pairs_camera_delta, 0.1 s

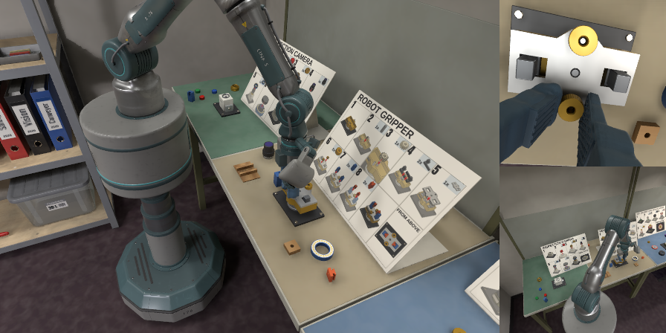R 118 71 910, 5 85 53, 29 49 -82, 21. Base. Camera 706, 0 -77 -63

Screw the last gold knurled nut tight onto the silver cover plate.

position x=-2 y=+0 z=-1 rotation rx=-0.5 ry=+15.0 rz=+12.4 grip=-5 | base forward=+0 left=+0 turn_left=+0.0
